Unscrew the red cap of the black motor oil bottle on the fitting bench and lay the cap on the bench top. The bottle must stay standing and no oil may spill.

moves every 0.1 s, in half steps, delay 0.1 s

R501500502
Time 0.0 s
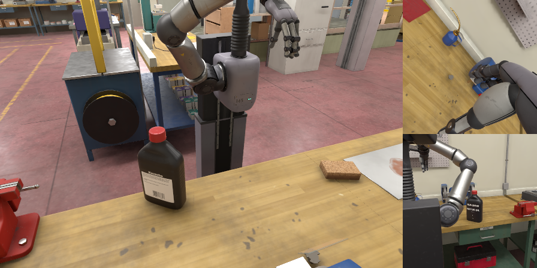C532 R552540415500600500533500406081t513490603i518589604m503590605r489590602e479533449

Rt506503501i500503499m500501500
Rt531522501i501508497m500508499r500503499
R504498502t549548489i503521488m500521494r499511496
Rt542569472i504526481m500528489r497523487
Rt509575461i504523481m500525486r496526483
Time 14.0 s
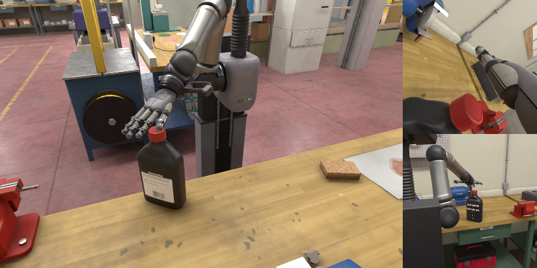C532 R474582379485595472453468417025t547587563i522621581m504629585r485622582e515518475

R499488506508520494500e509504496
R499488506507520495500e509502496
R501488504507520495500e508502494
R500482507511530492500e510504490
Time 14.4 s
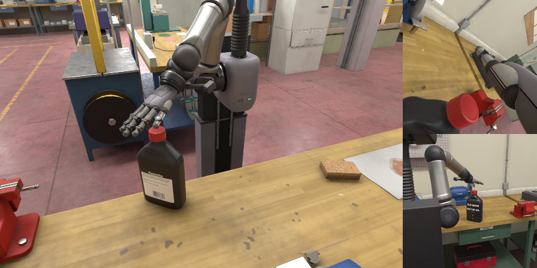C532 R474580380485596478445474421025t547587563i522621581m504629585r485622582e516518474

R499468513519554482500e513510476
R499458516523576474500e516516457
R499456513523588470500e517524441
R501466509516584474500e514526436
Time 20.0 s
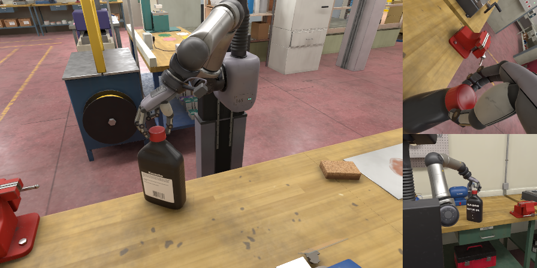C532 R473581383500600500403500476035t513515605i520563605m505563605r492534549e522525460

R502498503500474500500
R501498502500462500500
R503498500500448500500r500501499
R501498502500438500500
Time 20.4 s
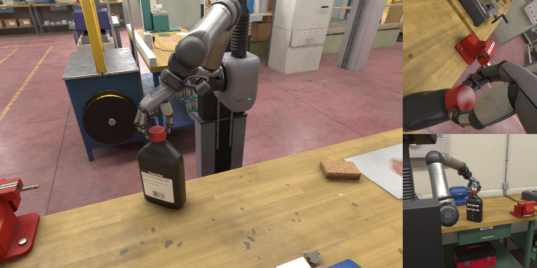C532 R473581382500600500409500458035t513515605i520563605m505563605r492535547e519522463

R502498503500430500500
R502498503500428500500
R504498502500428500500e440482537
R503498500500428500500e467490523
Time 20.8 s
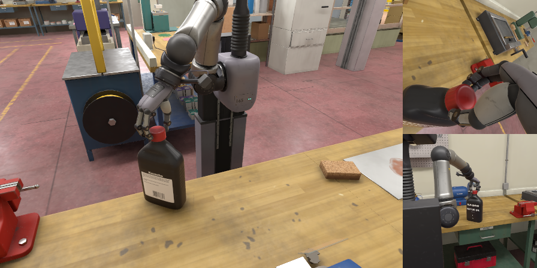C532 R473581383500600500429500429035t513515605i520563605m505563605r492536547e510519469

R503498500500430500500e488496511
R501498502498430501500e491498504
R501498502498428501500e484500499
R500498500498428501500e475502496
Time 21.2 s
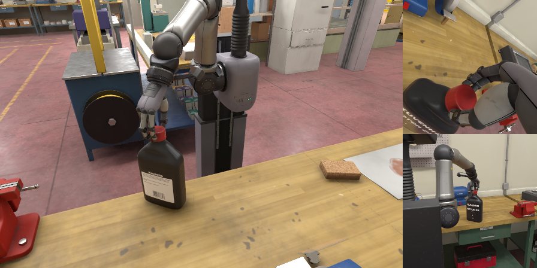C532 R473581383500600500462500407035t513515605i520563605m505563605r492536547e506517472

R500498500498428501500e467502491
R500498500500428500500e459504487
R503498500500428500500e454504486
R503498500500426500500e447508483
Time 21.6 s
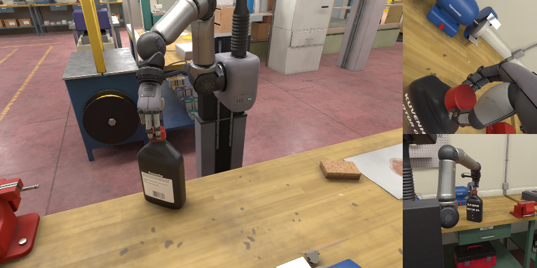C532 R473581383500600500508500400035t513514605i520562605m505563605r492536547e499518470

R503498500498426501500e441510483
R501498502498428501500e445514477
R501498502498428501500e455518471
R500498500500428500500e467522460
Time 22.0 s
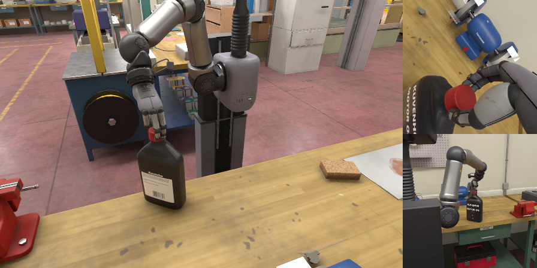C532 R473580383500600500543500410035t513514605i520562605m505563605r492536547e493519468

R502498499500428500500e476524451
R502498499500430500500e484528445
R503500500500436500500e489528449
R503498500500444500500
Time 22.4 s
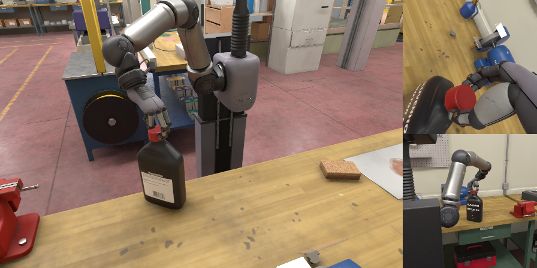C532 R473580382500600500578500438035t513514605i520562605m505563605r492536547e488524459

R503498500500458500500
R501498502500472500500
R501496502500484500500
R503490500
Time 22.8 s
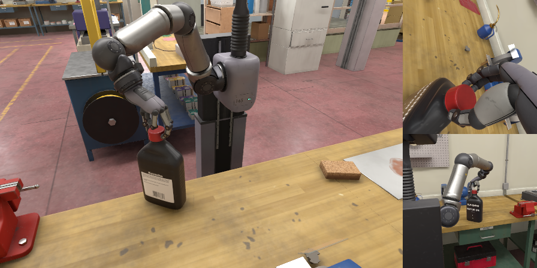C532 R473580382500600500589500454035t513514605i520562605m505563605r492536547e485527455

R503482500
R503474500
R501468502
R501466502
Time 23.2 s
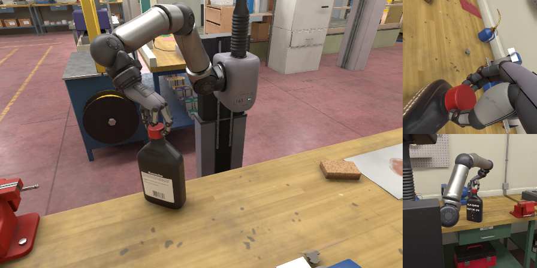C532 R473577382500600500590500456035t513514605i520562605m505563605r492536547e485527455

R501474502
Rt499509498r500501500
hold
hold
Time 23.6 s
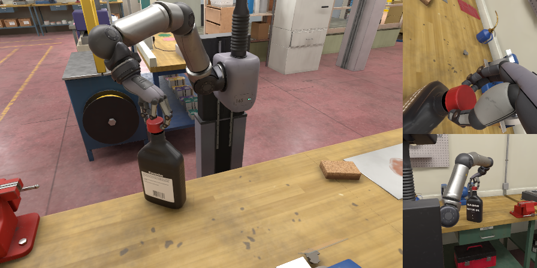C532 R473574382500600500590500456035t512514604i520562605m505563605r492536547e485527455

hold
R500488500
R493476497500502500500
R464468486500514500500
